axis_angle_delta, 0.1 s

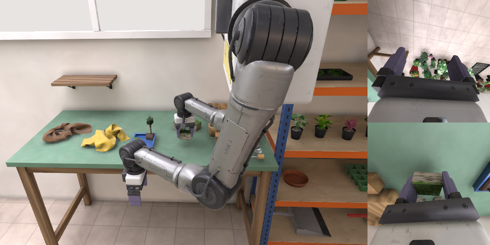R 237 -423 68, 0 -1 -100, 98 19 0, 55. L 379 -16 55, 0 0 -100, 0 100 0, 94. Base. Camera 157 697 710, 7 -89 -46, -100 -6 -2

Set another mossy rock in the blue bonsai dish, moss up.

right position: 4.0 1.1 0.7; rotation: 0.00 0.00 1.00 21.5; gripper: 4.0
left position: 0.0 0.0 0.0
